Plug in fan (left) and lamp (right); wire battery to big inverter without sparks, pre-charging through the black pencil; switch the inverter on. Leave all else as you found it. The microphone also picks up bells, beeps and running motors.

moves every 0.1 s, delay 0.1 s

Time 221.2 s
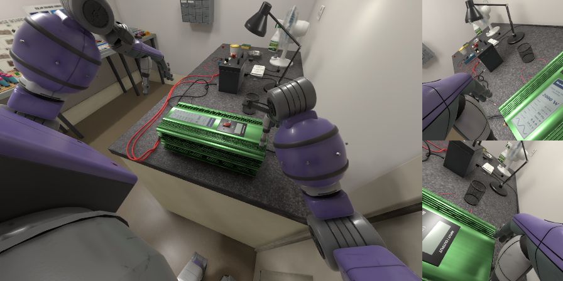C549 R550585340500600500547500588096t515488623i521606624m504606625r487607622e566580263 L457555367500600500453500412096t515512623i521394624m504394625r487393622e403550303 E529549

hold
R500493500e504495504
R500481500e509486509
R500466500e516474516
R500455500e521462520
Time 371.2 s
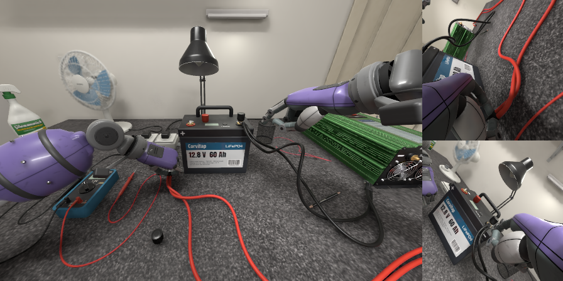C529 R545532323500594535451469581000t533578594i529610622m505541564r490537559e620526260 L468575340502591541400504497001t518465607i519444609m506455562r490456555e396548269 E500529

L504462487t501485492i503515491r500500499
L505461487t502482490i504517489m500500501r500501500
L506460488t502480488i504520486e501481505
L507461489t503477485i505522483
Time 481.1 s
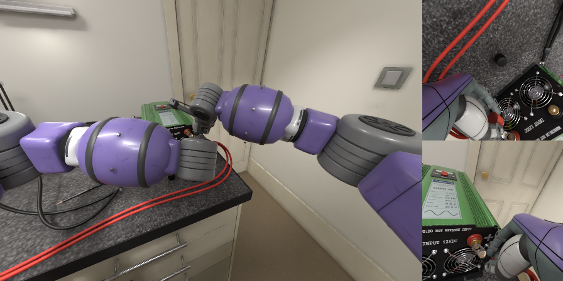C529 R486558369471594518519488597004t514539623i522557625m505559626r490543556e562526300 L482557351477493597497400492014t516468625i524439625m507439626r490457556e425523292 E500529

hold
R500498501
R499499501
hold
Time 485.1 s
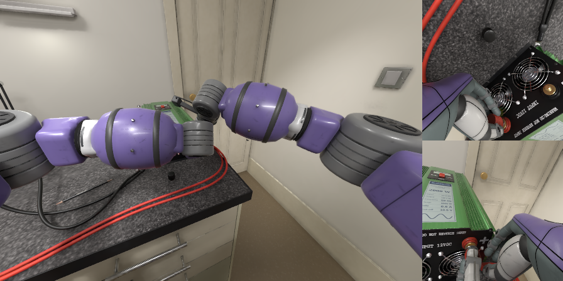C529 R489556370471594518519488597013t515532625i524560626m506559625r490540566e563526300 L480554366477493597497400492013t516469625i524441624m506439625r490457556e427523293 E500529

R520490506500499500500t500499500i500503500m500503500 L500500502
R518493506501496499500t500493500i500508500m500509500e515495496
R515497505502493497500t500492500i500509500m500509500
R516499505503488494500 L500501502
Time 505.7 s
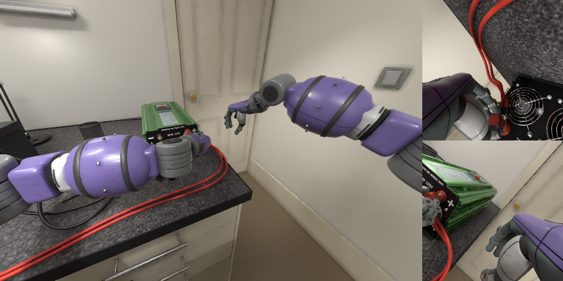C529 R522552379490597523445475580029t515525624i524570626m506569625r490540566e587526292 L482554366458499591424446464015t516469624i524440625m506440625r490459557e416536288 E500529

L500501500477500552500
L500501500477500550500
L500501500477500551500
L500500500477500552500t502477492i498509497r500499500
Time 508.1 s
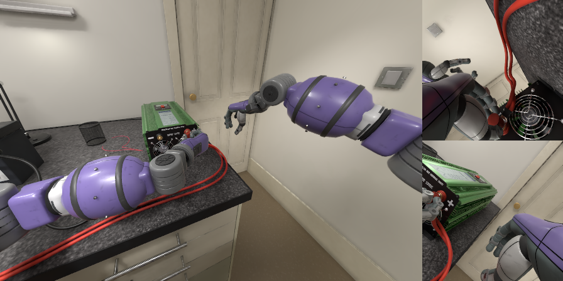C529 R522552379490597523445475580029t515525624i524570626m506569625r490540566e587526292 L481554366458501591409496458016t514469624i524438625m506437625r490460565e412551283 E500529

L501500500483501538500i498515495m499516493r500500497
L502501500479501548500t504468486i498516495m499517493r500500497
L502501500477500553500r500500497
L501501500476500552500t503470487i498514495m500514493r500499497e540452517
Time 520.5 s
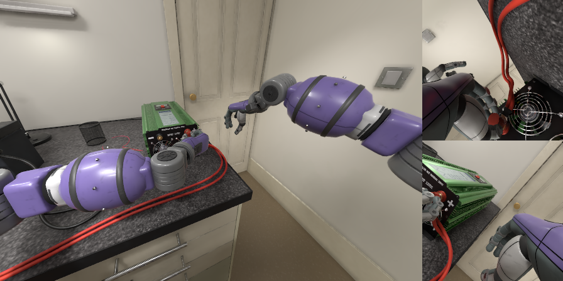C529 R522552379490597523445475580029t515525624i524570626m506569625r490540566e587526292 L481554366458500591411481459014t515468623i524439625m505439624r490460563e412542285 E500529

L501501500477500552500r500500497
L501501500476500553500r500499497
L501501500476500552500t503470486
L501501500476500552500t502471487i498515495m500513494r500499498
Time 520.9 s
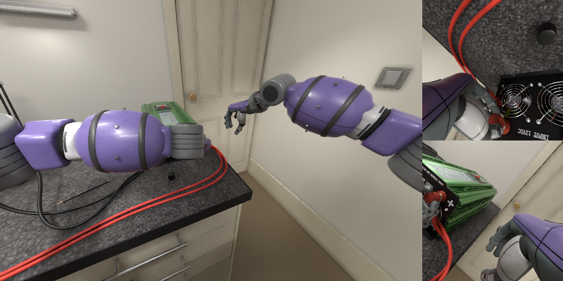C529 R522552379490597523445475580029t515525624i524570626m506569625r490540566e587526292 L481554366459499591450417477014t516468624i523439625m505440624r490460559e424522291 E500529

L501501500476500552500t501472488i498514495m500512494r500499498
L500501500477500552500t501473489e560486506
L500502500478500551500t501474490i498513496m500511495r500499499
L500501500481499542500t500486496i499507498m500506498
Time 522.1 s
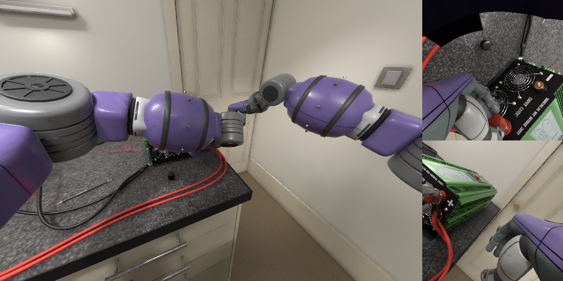C529 R522552379490597523445475580029t515525624i524570626m506569625r490540566e587526292 L482554366458500591506400503022t516473624i524435625m505436625r490459557e439513295 E500529

L500500500523500447500
L500500500523500448500
L500500500523500449500t499500501m500499500r500501503e458540486
L500500500523500449500t499498501i500504500m501504500r500501509
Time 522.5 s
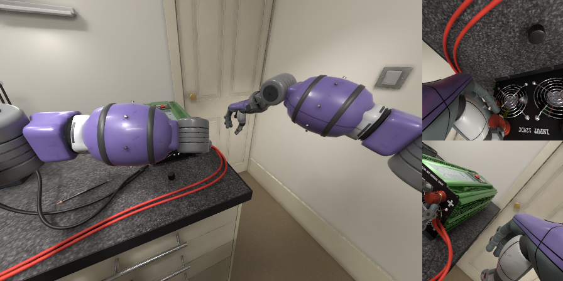C529 R522551379489597523445475580029t515525624i524570626m506569625r490540566e587526292 L481554366458501591437428471022t516473623i524435625m505436625r490459557e419527289 E500529

L500501500523500449500
L500501500519500458500t499496500i500504500e484548486
L500501500513501473500t500498500m500499500
L500500500507501487500t501488497i499505499m500506498r500500499
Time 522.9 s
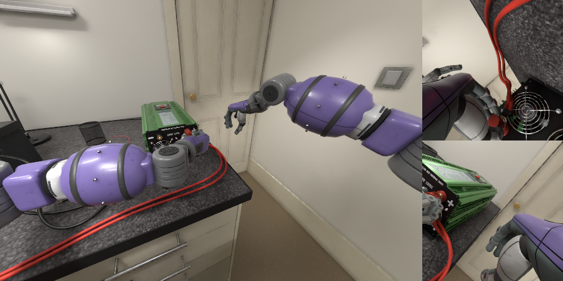C529 R522552379490597523445475580029t515525624i524570626m506569625r490540566e587526292 L482554366458501591410486458018t515472624i524439625m506438626r490460566e412543285 E500529

L500500500503500495500t503476491i498510496m499512494r500500497
Lt503476491i498510496m499513494
Lt503477492i498511496m500513494r500500497
Lm500513495r500500497
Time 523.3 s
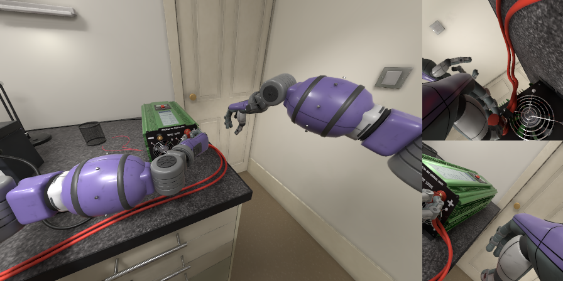C529 R522552379490597523445475580029t515525624i524570626m506569625r490540566e587526292 L481554366458501591409499458014t515469624i524440625m505439625r490460564e411547283 E500529

hold
L500500500499500504500t503478492m499512495r500500497
L500500500496500510500t503479493i498509497m500511495
L500500500490500523500t502481493r500499497
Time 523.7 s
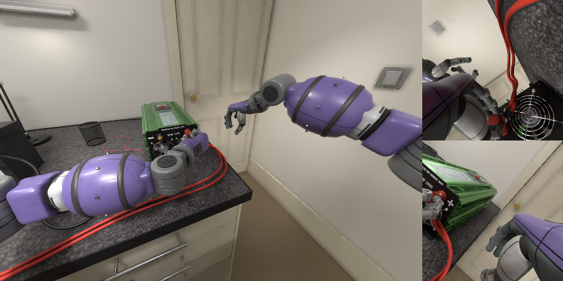C529 R522552379490597523445475580029t515525624i524570626m506569625r490540566e587526292 L481554366458500591409497458014t515469624i524440625m506439625r490460560e411547283 E500529

L500500500483500538500t501482494i499509497m500510496e513453513
L500500500479500548500i499508497m499509496r500499498
L500500500477500552500t501481494r500499498
L500500500476500552500
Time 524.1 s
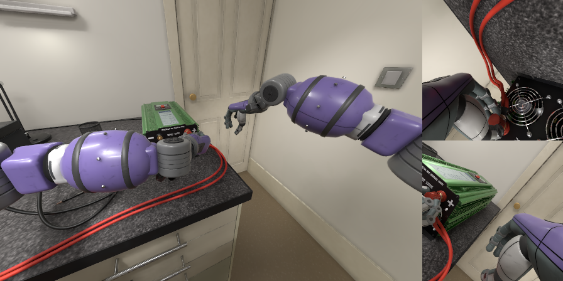C529 R522552379490597523445475580029t515525624i524570626m506569625r490540566e587526292 L481554366458499591423446464015t516470624i524440625m506440625r490458557e416530288 E500529

L501500500476500552500t501479493i498509497m500510496r500499499
L501500500476500551500t501476491i498511496m500512494e553469510
L501500500476500552500t501475490i498512495
L501501500477500552500i498512496
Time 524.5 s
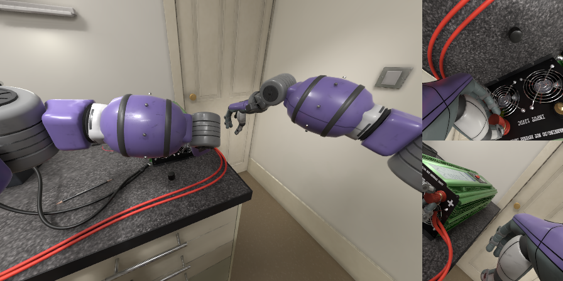C529 R522552379490597523445475580029t515525624i524570626m506569625r490540566e587526292 L481554366459500591484401493014t517469624i524440625m506440625r490457556e435514294 E500529

L501501500478500550500t500475491
L501501500482499541500t500487496i499506498m500506497
L501501500488499527500t500499500i500500499m500500501
L501501500496500510500t500501500i500499500m500499500
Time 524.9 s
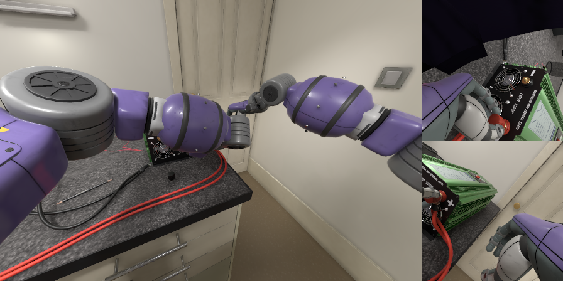C529 R522552379490597523445475580029t515525624i524570626m506569625r490540566e587526292 L481554366458501591551417524014t517469624i524440625m506440625r490457556e457512296 E500529

L501501500502500495500t500501500i500499500m500499500
L500501500510500478500t499502499i500499500m500498499e478496500
L500501500517500462500i500498500m500498500
L500500500521500452500t500501500m500498500
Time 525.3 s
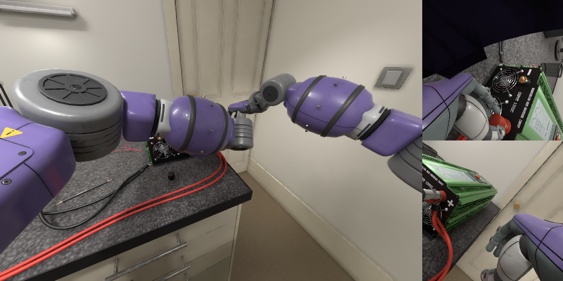C529 R522552379490597523445475580029t515525624i524570626m506569625r490540566e587526292 L481554366458501591547415522019t517472624i525438625m506438625r490457556e456512296 E500529

L499500500522500449500t500501500e443505494
L499500500523500448500
L500500500523500447500t499499500i499499500m500498500r500502504
L500501500522500449500i499498500r500501505
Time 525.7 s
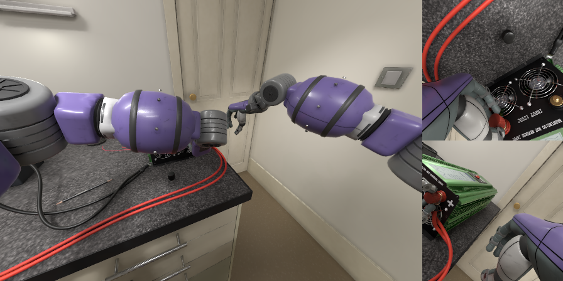C529 R522552379489597523445475580029t515525624i524570626m506569625r490540566e587526292 L481554366458500591477403490022t517473624i525436625m506436625r490457556e433514293 E500529

L500501500523500449500m501498500r500501505
L500501500523500448500t499497500i500504500m501504500r500501507
L500500500523500450500t499499500i500504500e472554484
L499501500519500458500t500502500i500504500m500505500
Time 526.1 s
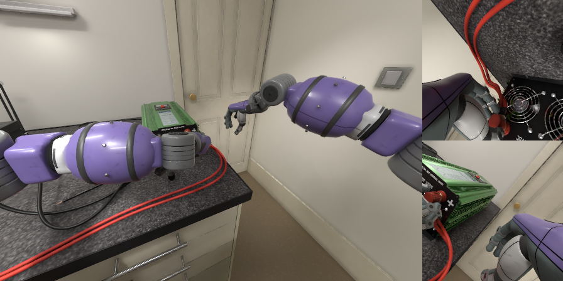C529 R522552379490597523445475580029t515525624i524570626m506569625r490540566e587526292 L482554366458501591420452463022t515472624i524435625m506435625r490459562e416532288 E500529

L500501500513501473500t501494499m500502499
L500501500506500491500t502481494i499507497m499507496r500500498
L500501500499500506500t503471489i498512495m499512493r500500497
L500500500491500522500i498512495m499512494r500500497e504472507
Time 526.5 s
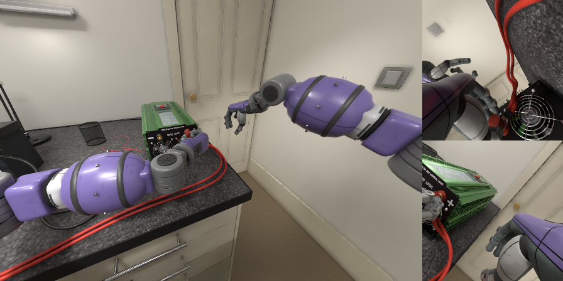C529 R522552379490597523445475580029t515525624i524570626m506569625r490540566e587526292 L481554366458501591409496458016t515470624i524439625m506438625r490460565e411546284 E500529

L501500500483500538500t503474490i498513496m500513495r500500497
L501500500478500549500t503471488i497514495m500514494r500500497
L501501500477501552500t502469487i497515494r500500497e534446515
L501501500476501552500m499514493r500500497
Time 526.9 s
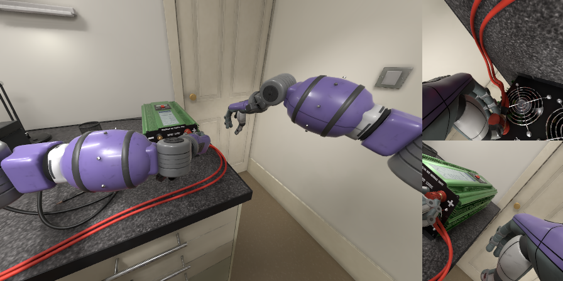C529 R522552379490597523445475580029t515525624i524570626m506569625r490540566e587526292 L481554366458500591423447464014t516469623i524440625m507439624r490460561e416530288 E500529

L501501500476500552500r500499497
L501501500476500552500t501470487i498514494
L501501500476500552500t501472488i498513495m499513494r500499498
L501501500477500551500
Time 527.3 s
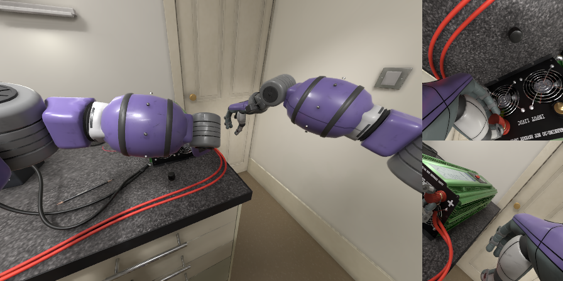C529 R522552379490597523445475580029t515525624i524570626m506569625r490540566e587526292 L481554366459500591494400498014t516469624i523440625m506439624r490459557e441512295 E500529

L501501500478500551500t501473489i498512495m499512494r500499499
L501501500482500542500t500486496i499506498m500506498e549502501
L501501500487499528500t498500500i500501500m501500500r500500501
L500500499495499509500t496501500i500501500m501498500r500501501
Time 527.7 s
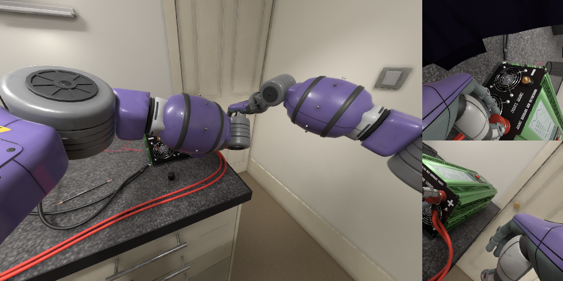C529 R522552379490597523445475580029t515525624i524570626m506569625r490540566e587526292 L481554366459501591551418524014t520468624i523438625m505441624r490458556e458511296 E500529

L500500499502500494500t495502500i500500499m501497500
L499500500507500486500t497502499i500499499m500497500
L500500500508500483500m500497500
L500500500508500483500
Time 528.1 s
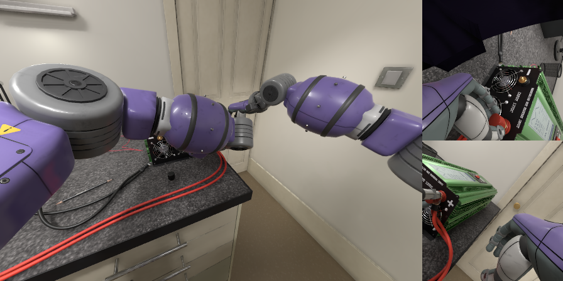C529 R522552379490597523445475580029t515525624i524570626m506569625r490540566e587526292 L482554366458501591550417524019t517472624i524437625m506437625r490459557e458511296 E500529

L500500500507500483500m500499500
L500501500507500483500t500500501m500499500r500501503
L500500500507500483500i500499501r500501504
L500501500511500475500t499500501i500498501r500501505e473499497
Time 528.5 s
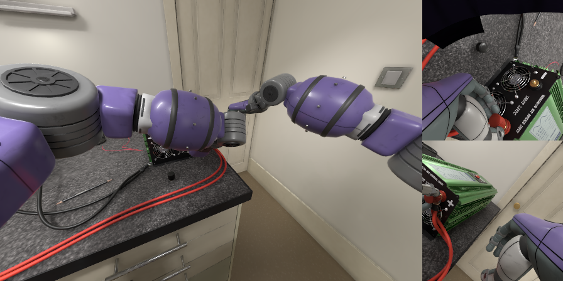C529 R522552379489597523445475580029t515525624i524570626m506569625r490540566e587526292 L482554366458501591528405514022t516472623i524436624m506435625r490459558e450511295 E500529

L500500501517500462500
L499500500521500452500r500500503
L499500500522500448500
L500500500523500449500
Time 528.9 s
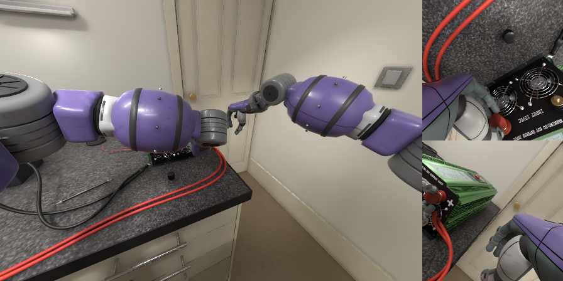C529 R522551379489597523445475580029t515525624i524570626m506569625r490540566e587526292 L482554366458501591477403490023t515473624i524434625m506435625r490460563e434513293 E500529

L500500500523500448500
L500501500523500449500t500495500i500505500m500504501r500500502e464548486
L499501500523500449500
L500501500519500458500t500499500m500504500
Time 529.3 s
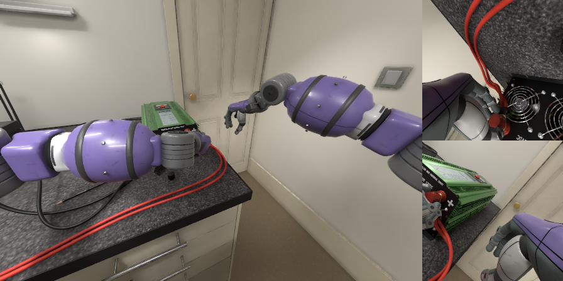C529 R522551379490597523445475580029t515525624i524570626m506569625r490540566e587526292 L482554366458501591420452463022t515472624i524435625m506435625r490460564e416530288 E500529

L500501500513500473500t502491497i499503498m500502498
L500501500507500486500t503478492i498508496m500508495r500500497
Lt504471489i498512496m500511494
Lt504476491i499511497m500510496r500500497
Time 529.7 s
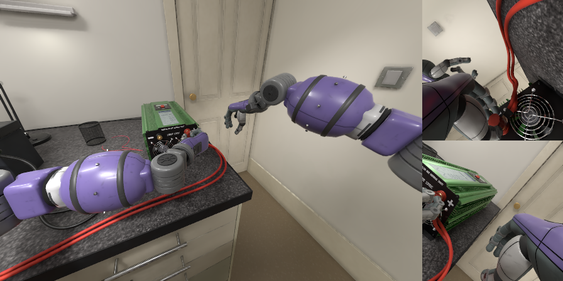C529 R522551379490597523445475580029t515525624i524570626m506569625r490540566e587526292 L481554366458501591409499458016t514469624i523439624m506438624r490460565e411545284 E500529

Lt505474490i498512496m499512495r500500497
Lt505470487i497514494m499514493
L501501500499500504500t506469486r500500497
L501500500497500509500r500499497
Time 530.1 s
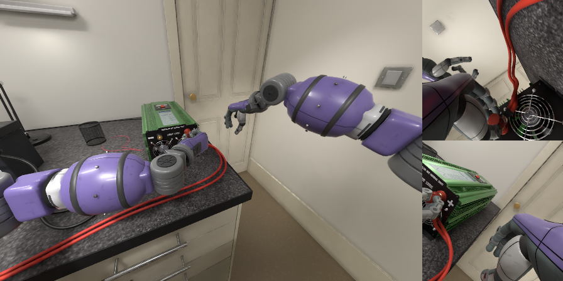C529 R522551379490597523445475580029t515525624i524570626m506569625r490540566e587526292 L481554366458501591409500458014t513468624i523439625m506438624r490460561e411545284 E500529

L501500500492500518500e504476506
L502501500487500528500i498515494r500499498
L502501500484500535500
L501502500483501538500t500470487m500512495r500499498e518457510
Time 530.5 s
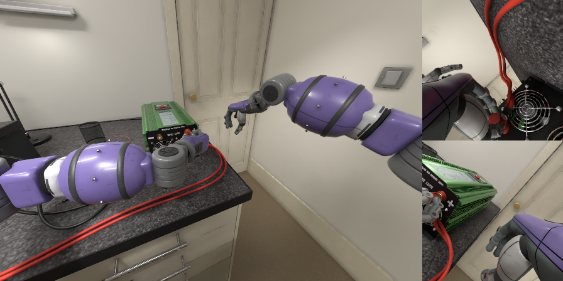C529 R522552379490597523445475580029t515525624i524570626m506569625r490540566e587526292 L481554366458500591413473459014t518468624i523438625m506439624r490459558e413537286 E500529

L501503499482501538500
L500503499482500538500t494471487m500509496r499499499
L500503499485500532500
L499503499489500523500t489474489i499515495m500506497r500499500
